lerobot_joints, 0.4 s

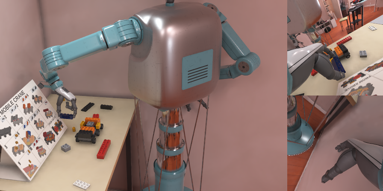R joints -50 14 -4 122 -2 -52 -10, 92 -275 -11, -28 -30 -91, 87 33 -38, 96, tips 15 -12 123, 21 106 124, 4 106 125. L joints 58 63 -90 78 -76 90 61, 272 431 106, -21 22 -95, 72 69 0, 38, tips 16 -10 124, 16 -82 125, 6 -44 63. Torso joints 436. Base. Camera -1194 1030 982, 72 -52 -45, -59 -81 -1
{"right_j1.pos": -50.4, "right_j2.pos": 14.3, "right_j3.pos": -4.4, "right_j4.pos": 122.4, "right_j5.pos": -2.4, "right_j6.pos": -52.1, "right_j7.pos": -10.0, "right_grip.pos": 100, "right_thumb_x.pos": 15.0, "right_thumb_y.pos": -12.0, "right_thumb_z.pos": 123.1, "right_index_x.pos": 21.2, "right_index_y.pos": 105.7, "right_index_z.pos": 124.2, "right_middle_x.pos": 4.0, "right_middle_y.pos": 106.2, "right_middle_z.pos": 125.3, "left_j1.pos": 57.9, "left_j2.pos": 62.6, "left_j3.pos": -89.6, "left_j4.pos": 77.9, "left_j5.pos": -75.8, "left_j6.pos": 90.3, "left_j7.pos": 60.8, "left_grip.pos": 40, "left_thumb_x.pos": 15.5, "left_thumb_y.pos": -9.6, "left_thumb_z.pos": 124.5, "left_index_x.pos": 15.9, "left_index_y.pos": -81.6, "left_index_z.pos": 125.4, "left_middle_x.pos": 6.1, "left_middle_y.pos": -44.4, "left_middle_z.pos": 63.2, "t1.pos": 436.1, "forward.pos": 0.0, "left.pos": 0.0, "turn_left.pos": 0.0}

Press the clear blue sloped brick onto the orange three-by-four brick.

{"right_j1.pos": -50.4, "right_j2.pos": 14.4, "right_j3.pos": -4.4, "right_j4.pos": 122.4, "right_j5.pos": -2.3, "right_j6.pos": -52.0, "right_j7.pos": -10.0, "right_grip.pos": 100, "right_thumb_x.pos": 15.0, "right_thumb_y.pos": -11.9, "right_thumb_z.pos": 123.1, "right_index_x.pos": 21.2, "right_index_y.pos": 105.6, "right_index_z.pos": 124.3, "right_middle_x.pos": 4.0, "right_middle_y.pos": 106.1, "right_middle_z.pos": 125.3, "left_j1.pos": 57.5, "left_j2.pos": 62.8, "left_j3.pos": -89.6, "left_j4.pos": 81.9, "left_j5.pos": -76.0, "left_j6.pos": 89.1, "left_j7.pos": 64.4, "left_grip.pos": 24, "left_thumb_x.pos": 17.0, "left_thumb_y.pos": -38.8, "left_thumb_z.pos": 119.3, "left_index_x.pos": 18.2, "left_index_y.pos": -53.2, "left_index_z.pos": 119.4, "left_middle_x.pos": 6.1, "left_middle_y.pos": -43.9, "left_middle_z.pos": 63.8, "t1.pos": 436.0, "forward.pos": 0.0, "left.pos": 0.0, "turn_left.pos": 0.0}
